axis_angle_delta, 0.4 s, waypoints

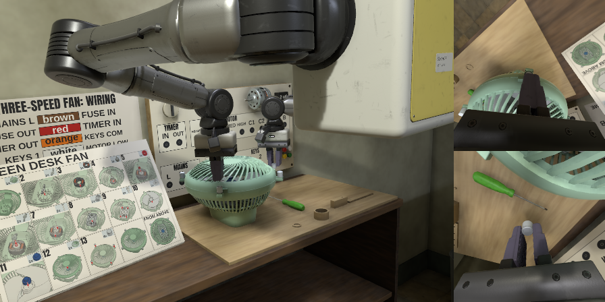R 530 -256 143, -1 0 -100, 84 54 0, 14. L 415 58 188, 0 0 -100, 76 65 0, 0. Base. Camera -314 591 431, 77 -60 -20, -62 -78 -6

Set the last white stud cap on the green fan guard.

right position: 7.0 6.2 3.3; rotation: 0.00 -0.04 1.00 6.6; gripper: 0.9
left position: 0.0 0.0 0.0; rotation: -0.58 -0.29 0.76 0.1; gripper: 0.0
base: 0.0 0.0 0.0
